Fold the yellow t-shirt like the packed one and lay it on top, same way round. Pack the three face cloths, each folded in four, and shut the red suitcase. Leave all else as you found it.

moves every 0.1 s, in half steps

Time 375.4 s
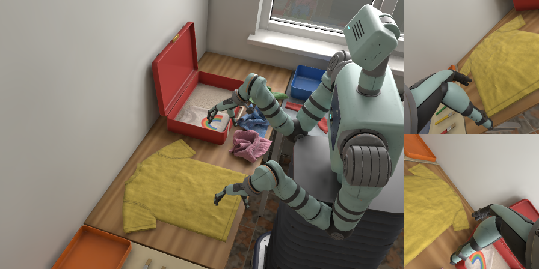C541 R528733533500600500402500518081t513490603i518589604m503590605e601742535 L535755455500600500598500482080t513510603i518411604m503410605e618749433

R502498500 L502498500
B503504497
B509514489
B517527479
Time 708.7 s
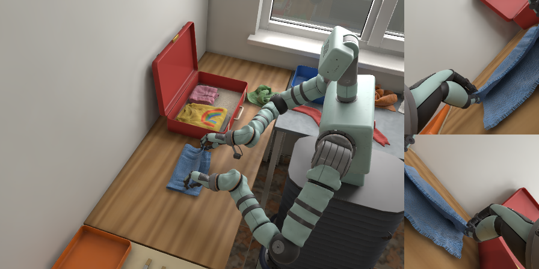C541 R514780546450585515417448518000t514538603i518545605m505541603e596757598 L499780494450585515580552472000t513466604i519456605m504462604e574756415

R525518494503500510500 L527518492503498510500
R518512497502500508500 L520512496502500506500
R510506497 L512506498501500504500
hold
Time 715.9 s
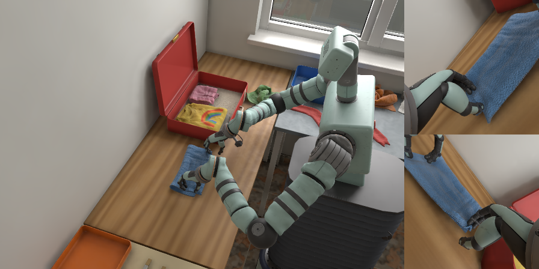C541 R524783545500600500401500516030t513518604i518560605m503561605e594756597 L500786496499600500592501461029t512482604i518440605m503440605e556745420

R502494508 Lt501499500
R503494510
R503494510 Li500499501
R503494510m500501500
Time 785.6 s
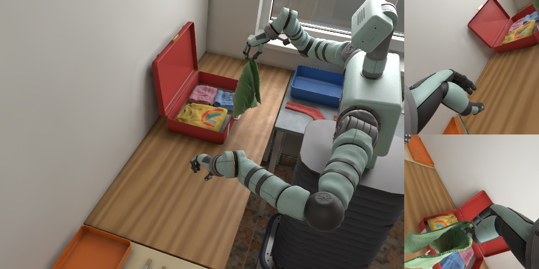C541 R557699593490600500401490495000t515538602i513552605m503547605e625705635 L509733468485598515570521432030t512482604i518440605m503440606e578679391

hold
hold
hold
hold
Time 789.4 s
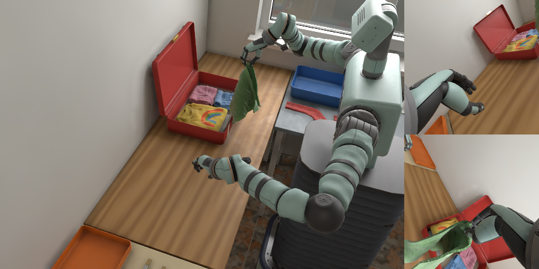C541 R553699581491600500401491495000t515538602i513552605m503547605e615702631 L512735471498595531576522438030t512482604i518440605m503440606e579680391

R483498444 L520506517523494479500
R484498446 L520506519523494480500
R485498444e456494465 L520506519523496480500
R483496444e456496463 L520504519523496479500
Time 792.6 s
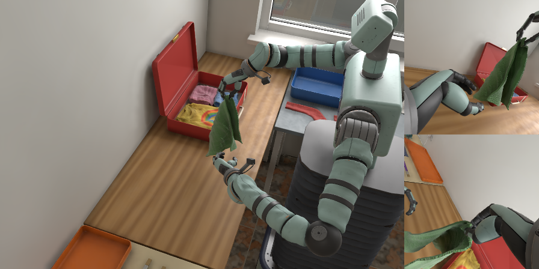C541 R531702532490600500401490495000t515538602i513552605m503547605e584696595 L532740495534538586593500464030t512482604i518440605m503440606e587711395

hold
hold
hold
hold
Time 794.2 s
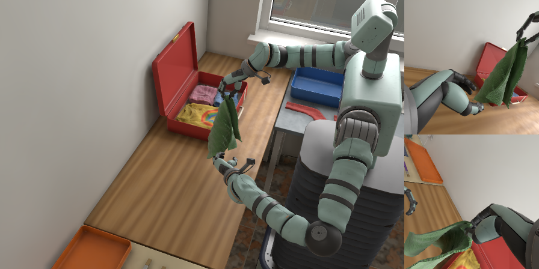C541 R531702532490600500401490495000t515538602i513552605m503547605e584696595 L532740495534538586593500464030t512482604i518440605m503440606e587711395

hold
hold
hold
hold
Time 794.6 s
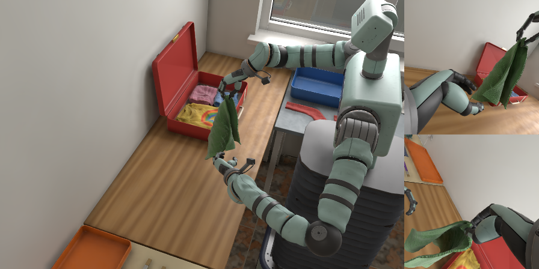C541 R531702532490600500401490495000t515538602i513552605m503547605e584696595 L532740495534538586593500464030t512482604i518440605m503440606e587711395

hold
hold
hold
hold
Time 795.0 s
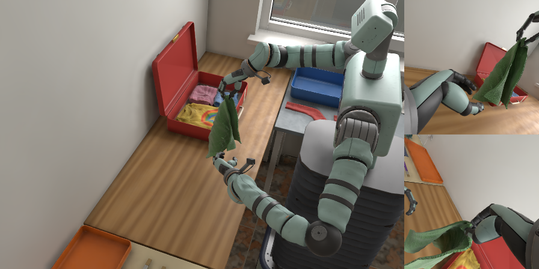C541 R531702532490600500401490495000t515538602i513552605m503547605e584696595 L532740495534538586593500464030t512482604i518440605m503440606e587711395

hold
hold
hold
hold
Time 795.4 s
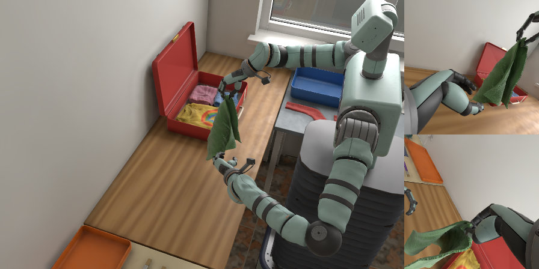C541 R531702532490600500401490495000t515538602i513552605m503547605e584696595 L532740495534538586593500464030t512482604i518440605m503440606e587711395

hold
hold
hold
hold
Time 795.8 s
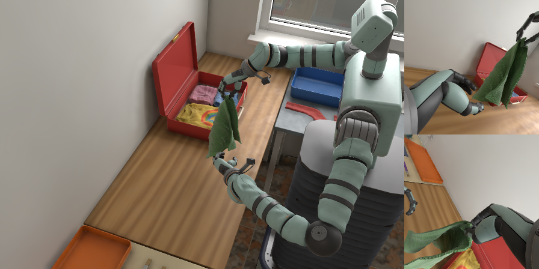C541 R531702532490600500401490495000t515538602i513552605m503547605e584696595 L532740495534538586593500464030t512482604i518440605m503440606e587711395

hold
hold
hold
hold
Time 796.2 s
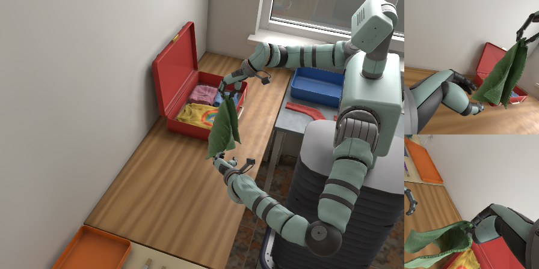C541 R531702532490600500401490495000t515538602i513552605m503547605e584696595 L532740495534538586593500464030t512482604i518440605m503440606e587711395

hold
hold
hold
hold
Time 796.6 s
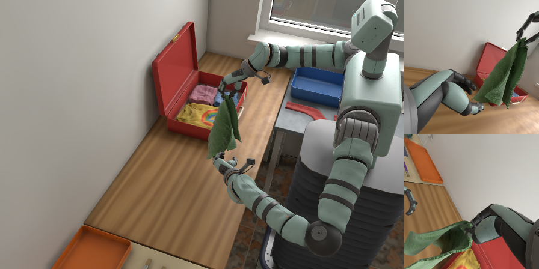C541 R531702532490600500401490495000t515538602i513552605m503547605e584696595 L532740495534538586593500464030t512482604i518440605m503440606e587711395

hold
hold
hold
hold
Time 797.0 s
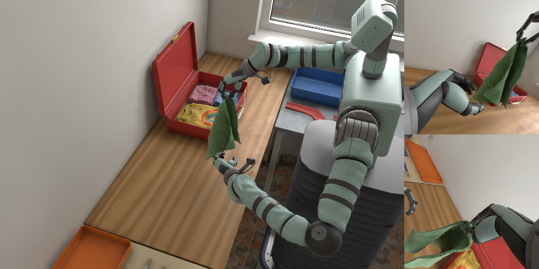C541 R531702532490600500401490495000t515538602i513552605m503547605e584696595 L532740495534538586593500464030t512482604i518440605m503440606e587711395

hold
hold
hold
hold
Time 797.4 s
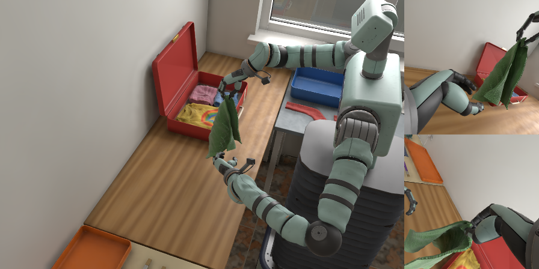C541 R531702532490600500401490495000t515538602i513552605m503547605e584696595 L532740495534538586593500464030t512482604i518440605m503440606e587711395

hold
hold
hold
hold
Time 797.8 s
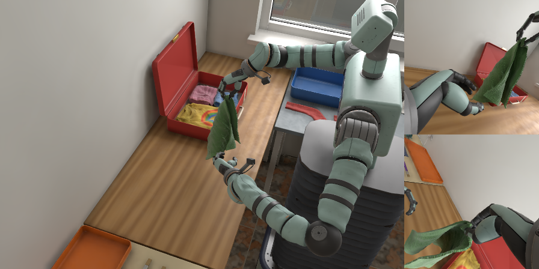C541 R531702532490600500401490495000t515538602i513552605m503547605e584696595 L532740495534538586593500464030t512482604i518440605m503440606e587711395

hold
hold
hold
hold
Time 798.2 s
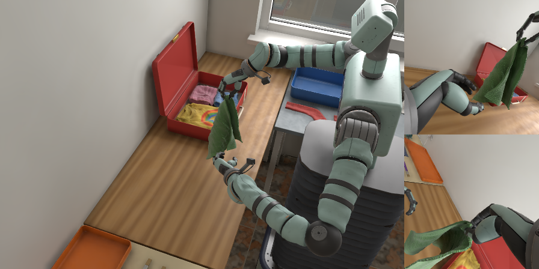C541 R531702532490600500401490495000t515538602i513552605m503547605e584696595 L532740495534538586593500464030t512482604i518440605m503440606e587711395

hold
hold
hold
hold
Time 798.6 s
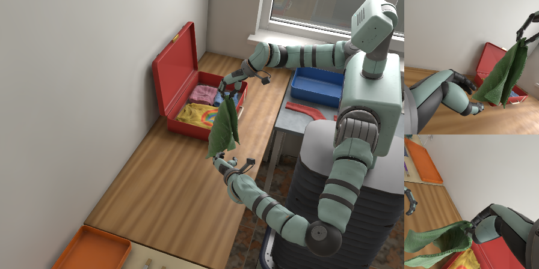C541 R531702532490600500401490495000t515538602i513552605m503547605e584696595 L532740495534538586593500464030t512482604i518440605m503440606e587711395

hold
hold
hold
hold
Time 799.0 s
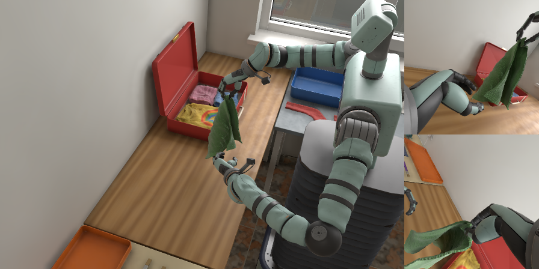C541 R531702532490600500401490495000t515538602i513552605m503547605e584696595 L532740495534538586593500464030t512482604i518440605m503440606e587711395

hold
L498496509500504500500
L494496516500510500500
L490498524498516501500
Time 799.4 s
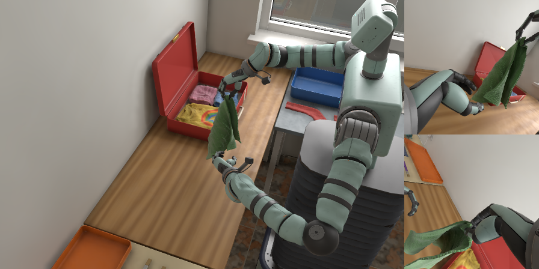C541 R531702532490600500401490495000t515538602i513552605m503547605e584696595 L532740496537537585592500460030t512482604i518440605m503440606e585713396

L490498528499518502500
L493496531500520500500
L497496530500520500500
L502496527500520500500
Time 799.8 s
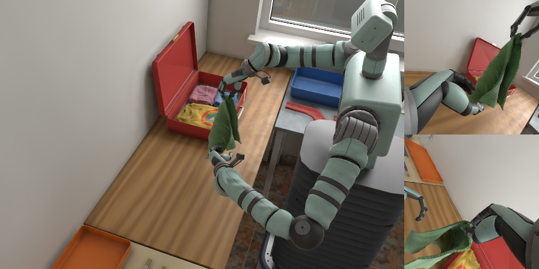C541 R531702532490600500401490495000t515538602i513552605m503547605e583696595 L530741503549538578585500447030t512482604i518440605m503440606e578716403

L506498525500516500500
L509500524499510502500
L513504523498506501500
L517506522500506500500
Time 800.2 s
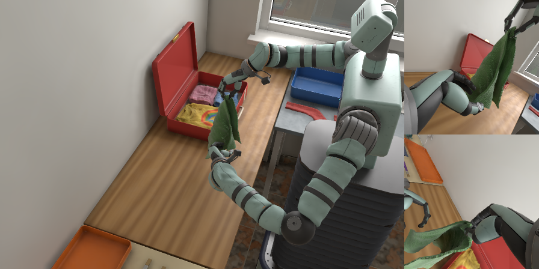C541 R531702532490600500401490495000t515538602i513552605m503547605e583696595 L532742508556538573579500439030t512482604i518440605m503440606e574718407

L519508521
L520508517500504500500
L516506512
hold
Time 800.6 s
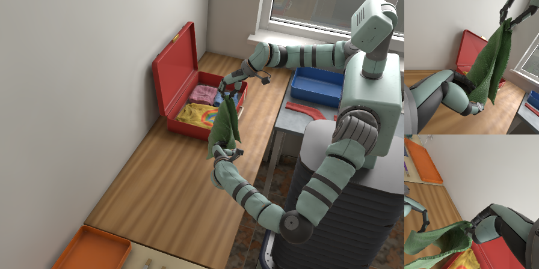C541 R531702532490600500401490495000t515538602i513552605m503547605e583696595 L535744511559538572577500437030t512482604i518440605m503440606e574720409

hold
hold
hold
hold
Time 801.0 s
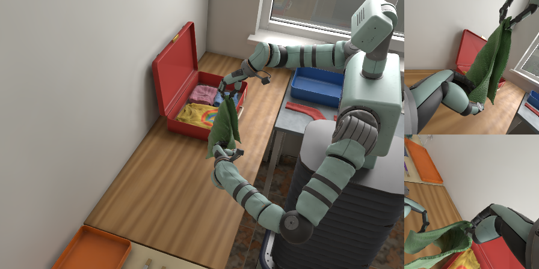C541 R531702532490600500401490495000t515538602i513552605m503547605e583696595 L535744511559538572577500437030t512482604i518440605m503440606e574720409

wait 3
L505498503t500497500i500502500m500502500
Lt501495499i500504499m500503499
Lt500498500i500502500m500503500
L503498503t500496500i500505500m500505500
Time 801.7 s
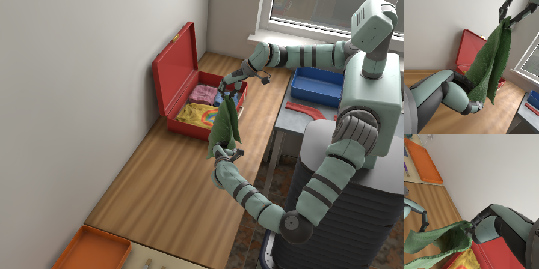C541 R531702532490600500401490495000t515538602i513552605m503547605e583696595 L536744512559538572577500437024t513479604i518443605m503442605e574721409

Lm500505500
L505496503t500496500i500504500
Lt500496499i500503499m500502499
Lt501486496i500509497m500505498
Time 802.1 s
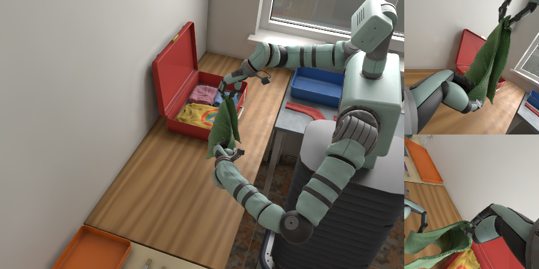C541 R531702532490600500401490495000t515538602i513552605m503547605e583696595 L536744512559538572577500437016t513476604i518447605m503447605e574721409

Lt500497500i500503500m500502500
Lt500501500i500499500m500500501
Lt501493498i500504499m500503499
Lt502481492i499512495m500507497
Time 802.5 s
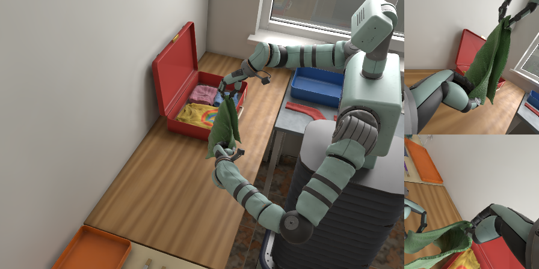C541 R531702532490600500401490495000t515538602i513552605m503547605e583696595 L536744512559538572577500437008t513471603i518450604m503449605e574721409

L502498501t502480492i499513495m500508497
Lt501486494i499510496
Lt501488495i500509497m500502500
Lt502487495i500510497m500502500
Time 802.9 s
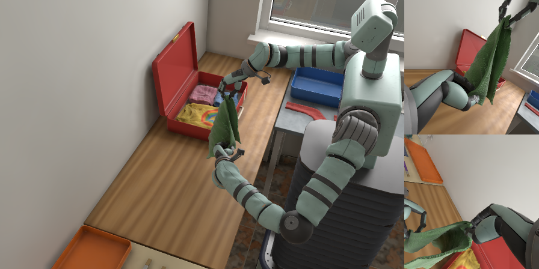C541 R531702532490600500401490495000t515538602i513552605m503547605e583696595 L536744512559538572577500437000t513466602i517452604m503455603e574721409

Lt502484493i500513495m500503499
Lt502480491i499515494m501505498
Lt503477488i499517492m501506497
Lt503476488i498518492m501507497
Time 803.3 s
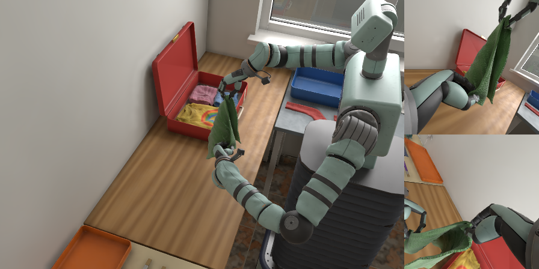C541 R531702532490600500401490495000t515538602i513552605m503547605e583696595 L536744512559538572577500437000t513465602i517453604m504456603e574721409

Lt504476487i500519491
hold
Lt503475487i498519491m500507497
hold
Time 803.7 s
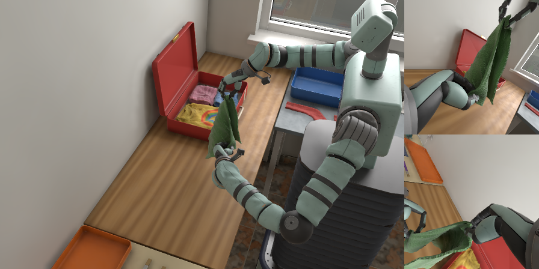C541 R531702532490600500401490495000t515538602i513552605m503547605e583696595 L536744512559538572577500437000t513465602i517453605m505456603e574721410

hold
Lt504475486i499520490m499508496
hold
Li499521490m500508496
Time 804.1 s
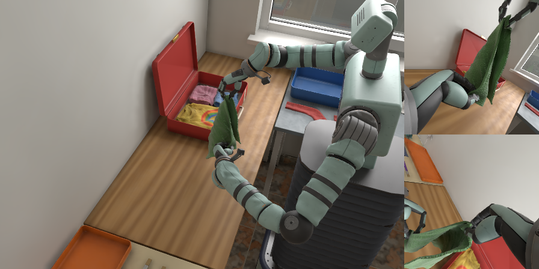C541 R531702532490600500401490495000t515538602i513552605m503547605e583696595 L536744512559538572577500437000t513464603i518453605m503457603e574721410

Lt504474486
hold
hold
Lm500507496
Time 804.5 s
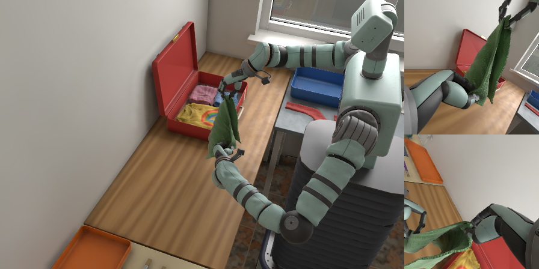C541 R531702532490600500401490495000t515538602i513552605m503547605e583696595 L536744512559538572577500437000t513464603i517453605m504458603e574721409

hold
Li499522489
Lt504473485
hold
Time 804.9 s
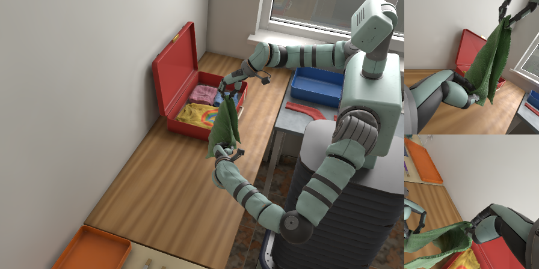C541 R531702532490600500401490495000t515538602i513552605m503547605e583696595 L536744512559538572577500437000t513465603i517453605m502458603e574721409

hold
hold
hold
R503498503501500502500 L497492497495498506500
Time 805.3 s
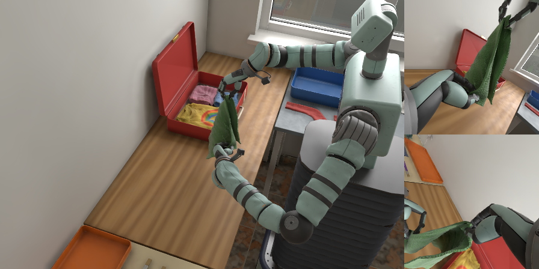C541 R531702532490600500401490495000t515538602i513552605m503547605e583696595 L536744512559538572577500437000t513465603i517453605m502458603e574721410

R501500504501502504500 L493488492491498511500
R502504506501502504500 L490486486486496517500
R502506508502502506500 L484482482482494522500
R503506510502502506500 L484480482480494525500
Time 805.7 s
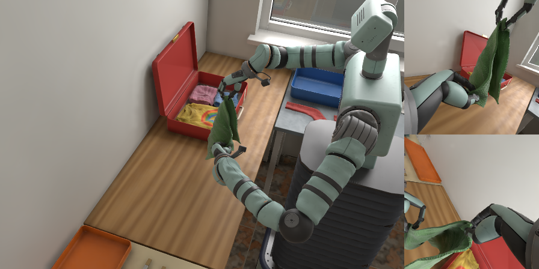C541 R530704533487599501401487496000t515538602i513552605m503547605e584697595 L533742509551552569579503439000t513465603i517453605m502458603e572713406

R502506508502502506500 L485480484480494525500
R502508508502502506500 L485478484480494523500
R502508508504502505500 L485478484480494523500
R502510508504502505500 L485478486480494525500e484446490
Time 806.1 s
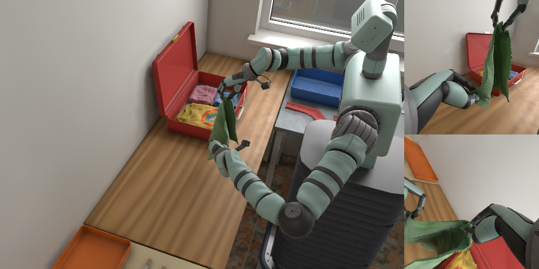C541 R530706535483599503401483497000t515538602i513552605m503547605e585700597 L528739505537570562581509442000t513465603i517453605m502459603e569701402

R502510508502502506500 L485478486480494525500
R502510506502502506500 L486478488480494523500
R502510506502502506500 L486476488480494523500
R502512506502502506500 L486476488480494525500
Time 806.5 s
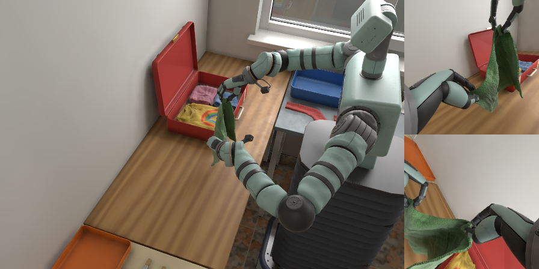C541 R530709536479598505402479498000t515538601i513552605m503547605e587702598 L524735501520584551582515444000t513465603i517453605m502459603e567693400

R502512506502502506500 L488478489482494524500
R502512508504502505500 L489478491482492524500
R502514508504502507500 L487476491480492525500
R502516506502502508500 L487476491480494523500
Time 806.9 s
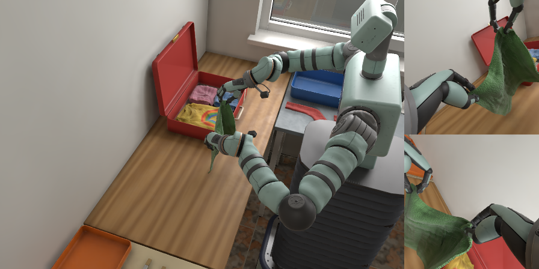C541 R529713537475596508403475499000t515538601i513552605m503547605e588705599 L520731498501592539581522446000t513465603i517453605m502459603e567691400

R502516506502502506500t502522488 L487476491480494523500
R502516506502502506500 L489474493480494525500
R503518503502502506500 L489474493480494525500
R503520503502502506500 L489474493480492523500
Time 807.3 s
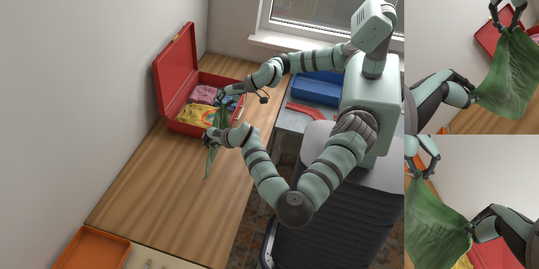C541 R529717538471595510404471500000t515538601i513552605m503547605e590708600 L516726495482595524579529446000t513465603i517453605m502459603e565690401

R501518504502502506500i503478490 L490474495482492522500
R501514504t502522488 L493480496485496519500
R503510503501500504500 L496484499488498514500
Ri499477490 L498490501
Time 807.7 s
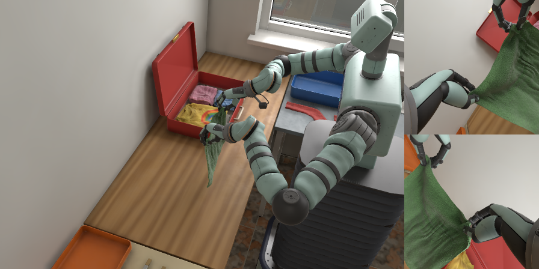C541 R529721539468594511405468501000t519538602i519552606m503547604e592710600 L513722494468594512577533445000t513465603i517453605m502459603e563690403

R502498501 L500494500499498502500
hold
hold
hold
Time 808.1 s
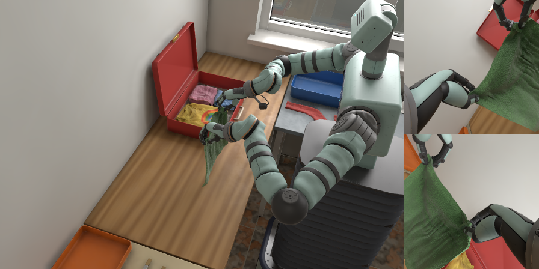C541 R529722539468594511405467500000t517539602i515553606m503546604e592710600 L513722494467594511577534446000t513465603i517453605m502459603e563690404

hold
hold
hold
hold
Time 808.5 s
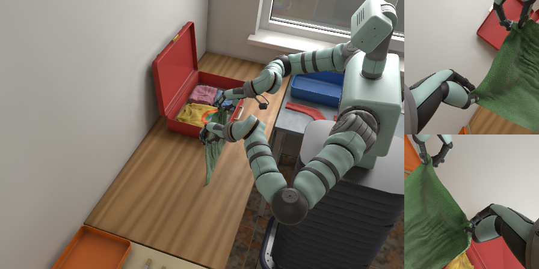C541 R529722539468594511405467500000t517539602i515553606m503546604e592710600 L513722494467594511577534446000t513465603i517453605m502459603e563690404

hold
hold
hold
hold
